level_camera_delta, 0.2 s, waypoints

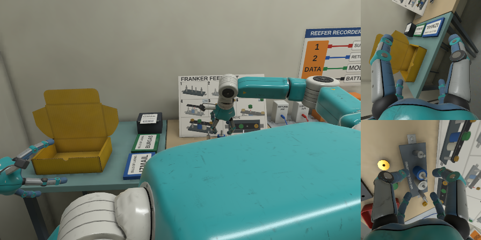R 159 424 903, -1 91 40, 75 -26 60, 65, tips 0 -39 123, 39 0 123, 0 39 123, -39 0 123. L -366 349 517, 38 37 85, 87 19 -46, 126, tips 0 73 123, 73 0 123, 0 -73 123, -73 0 123. Base. Camera 532, -1 40 92, 100 3 0

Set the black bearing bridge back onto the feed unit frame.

R491498454491529511502t500499500i501500500m500501500r499500500 L500499501500500500500 B500500500
